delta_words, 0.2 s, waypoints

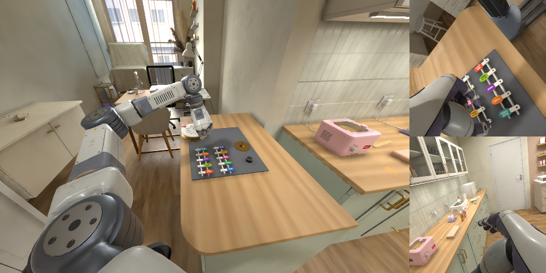R 498 69 -65, 20 55 81, 96 -28 -5, 96, tips 15 -12 123, 21 106 124, 4 106 125, -13 107 122, -28 104 102. L -16 348 539, 13 89 43, -27 -39 88, 16, tips 15 -25 125, 16 -68 126, 6 -44 75, -10 -41 66, -22 -39 60. Base. Head 43 34. Camera 492, 0 56 83, 100 0 0

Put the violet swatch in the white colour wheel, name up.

R right 0 L right 12 down 22 near 15 tipnear 9 cw 4 tipright 2 close 2t500497499i499506499m500501499r500500500l501500500 B500500500 E500500
